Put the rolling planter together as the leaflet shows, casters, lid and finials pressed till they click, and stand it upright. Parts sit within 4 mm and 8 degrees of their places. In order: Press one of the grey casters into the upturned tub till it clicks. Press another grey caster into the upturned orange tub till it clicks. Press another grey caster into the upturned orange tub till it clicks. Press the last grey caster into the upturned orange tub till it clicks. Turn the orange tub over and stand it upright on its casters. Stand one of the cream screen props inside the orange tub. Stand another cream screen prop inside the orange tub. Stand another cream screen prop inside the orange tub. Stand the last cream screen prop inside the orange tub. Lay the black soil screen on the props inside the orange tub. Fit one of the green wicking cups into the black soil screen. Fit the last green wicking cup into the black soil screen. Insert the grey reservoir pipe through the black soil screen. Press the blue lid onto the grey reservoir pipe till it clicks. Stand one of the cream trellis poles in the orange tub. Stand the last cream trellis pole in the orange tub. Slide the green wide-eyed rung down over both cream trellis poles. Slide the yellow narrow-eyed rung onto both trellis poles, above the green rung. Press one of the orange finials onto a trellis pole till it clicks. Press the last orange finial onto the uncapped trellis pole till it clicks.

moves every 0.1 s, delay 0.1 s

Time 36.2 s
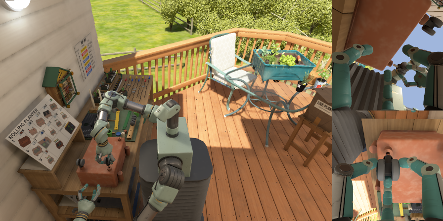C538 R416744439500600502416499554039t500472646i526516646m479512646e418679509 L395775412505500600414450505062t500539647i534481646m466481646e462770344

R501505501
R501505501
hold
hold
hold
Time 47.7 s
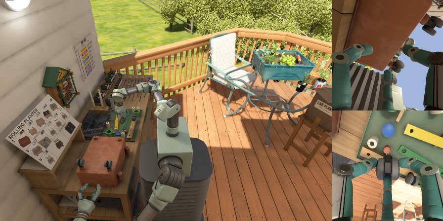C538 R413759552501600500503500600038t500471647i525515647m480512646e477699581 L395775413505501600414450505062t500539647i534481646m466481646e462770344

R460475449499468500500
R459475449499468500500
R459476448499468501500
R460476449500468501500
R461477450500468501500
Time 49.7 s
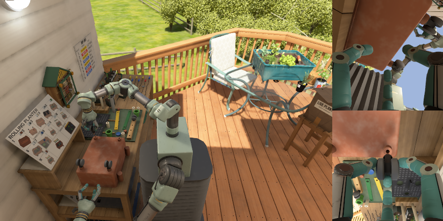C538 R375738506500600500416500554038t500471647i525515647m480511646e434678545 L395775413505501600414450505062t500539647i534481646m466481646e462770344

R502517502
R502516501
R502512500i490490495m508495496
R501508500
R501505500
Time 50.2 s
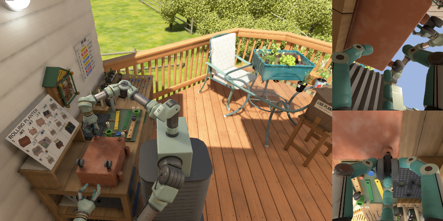C538 R375745506501600503417500555038t500471647i525515647m480511646e433681545 L395775413505501600414450505062t500539647i534481646m466481646e462770344

R501504500
hold
hold
R502499500t500509497i492491497m505497498
Rt500507497i493493497m503498498
hold
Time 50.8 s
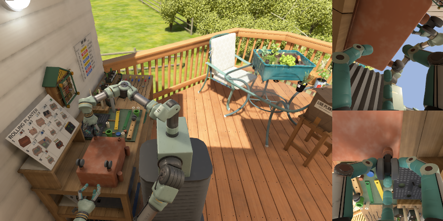C538 R375747506501600503417500555039t500471647i526515647m480511646e432682546 L395775413505501600414450505062t500539647i534481646m466481646e462770344

Rt500509497i492492497
R501499500501500500500i491491496m504496498
Rt500513496i487489494m509493496
R501503499t501522491i475482487m521486488
R502506499t500532484i464476475m532481477
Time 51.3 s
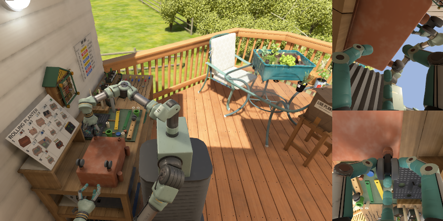C538 R375747506501600503417499556037t500471646i525515646m481510645e432682545 L395775413505501600414450505062t500539647i534481646m466481646e462770344

R502510499t500532483i464475474m531482477
R502510499i466474474m529483479
R501510499t501532483i466473474
R501508499m528484480
R502510499
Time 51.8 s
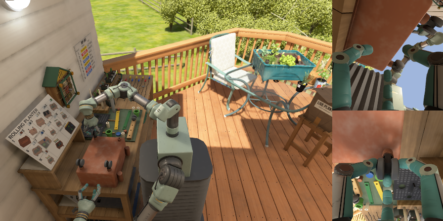C538 R375750506501600504417498556034t500472646i524515646m484509644e432684546 L395775413505501600414450505062t500539647i534481646m466481646e462770344

R501512499
R501513499
R501513499t500531484i463477474m531483477
R501509500
R501504500
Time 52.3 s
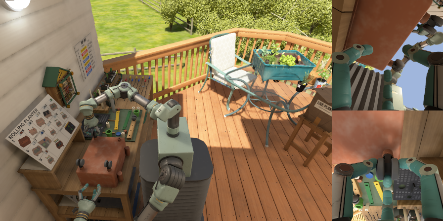C538 R375751506500600504417498556034t500472646i524515646m484509643e431685545 L395775413505501600414450505062t500539647i534481646m466481646e462770344

R501499500
R501495500
R502494500
hold
hold
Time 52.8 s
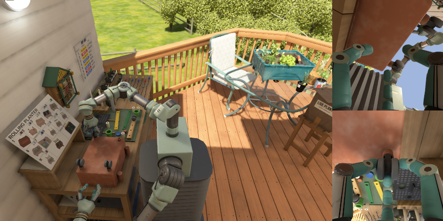C538 R375751506501600504417499555033t500472646i523515646m484509644e431684545 L395775413505501600414450505062t500539647i534481646m466481646e462770344

hold
R501497500t500517493i480487490m517491490
R501499500t500501500i499500500m501500500
Rt500499500i501501500m499501500
Rt500498499i502501499m498502500
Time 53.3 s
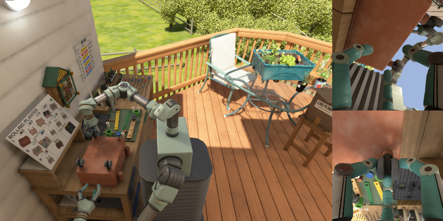C538 R375750506501600504417499555037t500470647i525517647m483509644e432684546 L395775413505501600414450505062t500539647i534481646m466481646e462770343

Rt500497499i502501499m496502500
Rt500494500i505502500m489506502
Rt500494500i505501500m485509502
Rt500498500m489507502
Rm495503501
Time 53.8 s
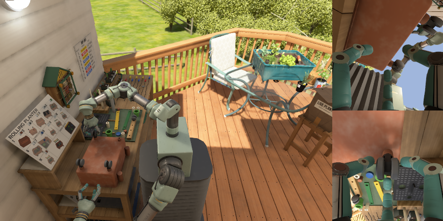C538 R375750506501600503417499555055t500464646i530518646m470517645e432684546 L395775413505501600414450505062t500539647i534481646m466481646e462770344

Rm499501501
R502500500t500500501
hold
hold
hold
R502489500
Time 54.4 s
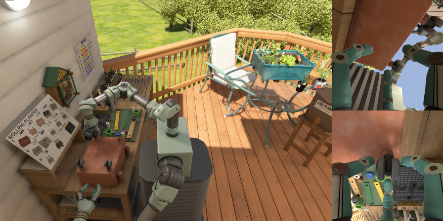C538 R375751506501600503417499555056t500464647i531518646m469518646e432684546 L395775413505501600414450505062t500539647i534481646m466481646e462770344

R501479500500501500500t500499499i501500500m499501500
R500467504500503501500
R498463511500507501500t500499500
R497466528500512501500
R498473544499517500500
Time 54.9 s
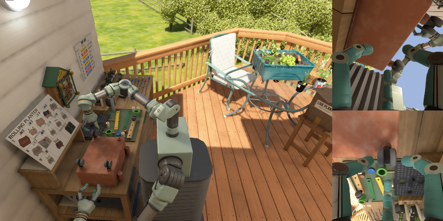C538 R374739510501600503421498561058t500463647i532518646m468519646e434678546 L395775413505501600414450505062t500539647i534481646m466481646e462770344

R503481557499521500500
R509488563500522501500
R516492564500522501500
R521495563500522501500
R526497560500522500500
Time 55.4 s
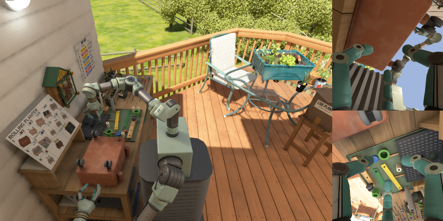C538 R378734536500600502444499583058t500463647i532518646m468519646e445678558 L395775413505501600414450505062t500539647i534481646m466481646e462770344

R530499559500522500500
R534500556500522500500
R537502555500522501500
R540503552500522501500
R543506550500522500500
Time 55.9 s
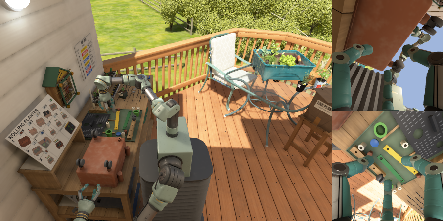C538 R390734559500600501472499596058t500463647i532518646m468519646e458681569 L395775413505501600414450505062t500539647i534481646m466481646e462770344

R546508546500522500500
R548511543500522500500
R549515540500522500500
R550520536500522500500
R550526531500523500500
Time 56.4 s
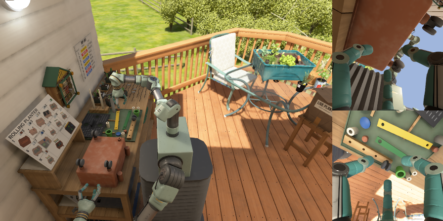C538 R412741581499600500508500600058t500463647i532518646m468519646e482695582 L395775413505501600414450505062t500539647i534481646m466481646e462770344

R549533525500522500500
R543542518500522500500
R536548512500521499500e534532504
R526549506500520499500
R518546503500517500500
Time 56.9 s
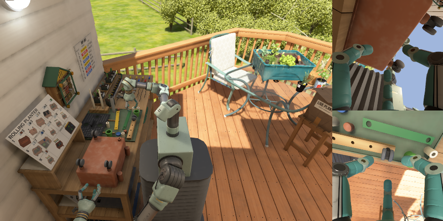C538 R428757589499600500537500593058t500463647i532518646m468519646e497710585 L395775413505501600414450505062t500539647i534481646m466481646e462770344

R510539500500514500500
R505531499500511500500e506501500
R503519499500507500500e502497500
Le499502504
hold
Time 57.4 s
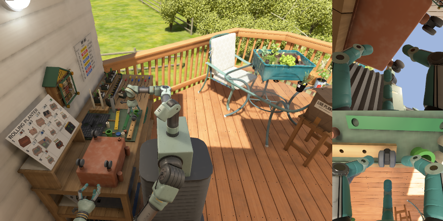C538 R432772589500600500553500585058t500463647i532518646m468519646e502714585 L395775413505501600414450505062t500539647i534481646m466481646e462770344

hold
hold
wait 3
R500497499
hold
hold
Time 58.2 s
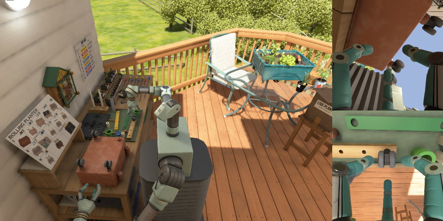C538 R431772589500600500553500585058t500463647i532518646m468519646e502714585 L395775413505501600414450505062t500539647i534481646m466481646e462771344

hold
R501507498500501500500
R502517497e498497500
R502524497e497493501
R502523498t500504500i497498500m503498500
R501519499t500505500i496498500m504497500
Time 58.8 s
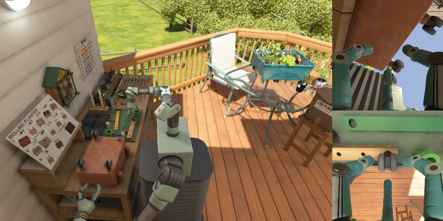C538 R431778589500600500554500584058t500463647i532518646m468519646e502713586 L395775413505501600414450505062t500539647i534481646m466481646e462771344

R501512499t500505500i496498500
R501506499t500505500i496498500m504498500
Rt500505500i496498500m504498500
Rt500505500i499499500m504498500
Rt500499500i501500500m504498500
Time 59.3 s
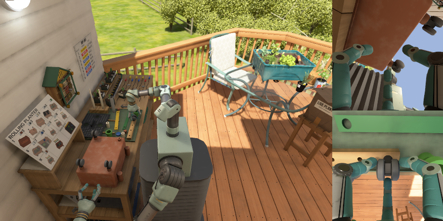C538 R431783589500600500554500584045t500470647i527516647m474515646e501712586 L395775413505501600414450505062t500539647i534481646m466481646e462771344

Rm504498500
Rm504498500
Rm504498500
Rt500504499i497498499m502498499
Rt500508498i492495498m506496497
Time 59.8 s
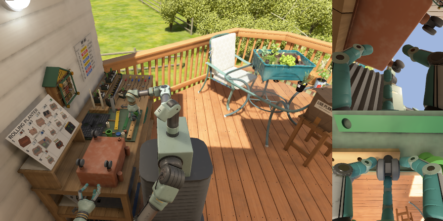C538 R432783589500600500554500584042t500470647i528516646m479512646e501712586 L395775413505501600414450505062t500539647i534481646m466481646e462771344

Rt500510497i488493496m510494495
hold
hold
R501493499
R501487499
R501478499500499500500
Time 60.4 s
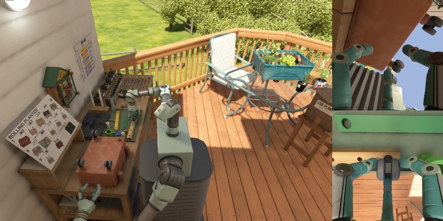C538 R431783589500600500554500584039t500471646i526516646m479512646e501712586 L395775413505501600414450505062t500539647i534481646m466481646e462771344

R501471499500496500500
R501462496500490500500
R501455490500484500500
R499451479501478500500
R497452466501474500500
